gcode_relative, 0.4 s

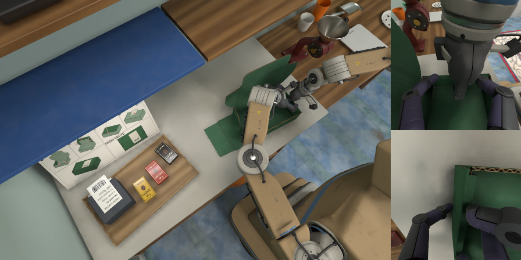R 459 -145 869, 15 12 -98, 10 99 14, 11, tips 0 -14 145, 0 14 146. L 458 -135 936, -9 -75 -66, -99 12 -1, 67, tips 0 41 146, 0 -43 148. Base. Camera 249 485 1874, 31 -22 -93, -57 -82 0

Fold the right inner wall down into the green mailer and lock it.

T1 G91 G1 X0.0 Y0.0 Z0.0 A0.0 B0.0 C0.0 S10.4
T2 G91 G1 X0.5 Y0.5 Z11.7 A0.0 B0.0 C0.0 S67.4
T2 M100 (thumb) 0.0 3.9 -0.7
T2 M100 (index) 0.0 -1.8 -1.3
